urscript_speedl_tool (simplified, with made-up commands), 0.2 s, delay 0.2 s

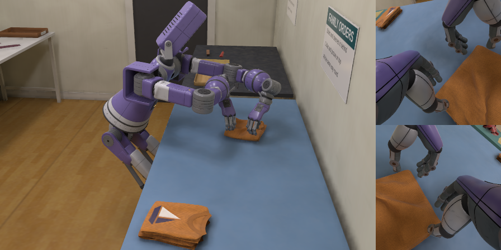R 210 854 1842, 7 98 16, 21 14 -97, 38, tips 15 20 124, 21 73 126, 4 74 125, -13 74 122. L 322 856 1799, 4 99 17, 68 -15 72, 38, tips 15 -20 124, 21 -73 125, 4 -74 125, -13 -74 122. Base. Camera 1720, 0 42 91, 100 0 0

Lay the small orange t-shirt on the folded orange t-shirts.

right: speedl(in_tool([0.000, 0.010, 0.013, 0.00, -0.03, 0.22]), a=5)
right: rq_move(153)
right: set_thumb([0.000, 0.000, 0.000])
right: set_index([0.000, 0.000, 0.000])
right: set_middle([0.000, 0.000, 0.000])
right: set_ring([0.000, 0.000, 0.000])
left: speedl(in_tool([0.006, -0.012, 0.010, -0.01, 0.00, 0.05]), a=5)
left: rq_move(152)
left: set_thumb([0.000, 0.000, 0.000])
left: set_index([0.000, 0.000, 0.000])
left: set_middle([0.000, 0.000, 0.000])
left: set_ring([0.000, 0.000, 0.000])
set_base([0.000, 0.000, 0.00])
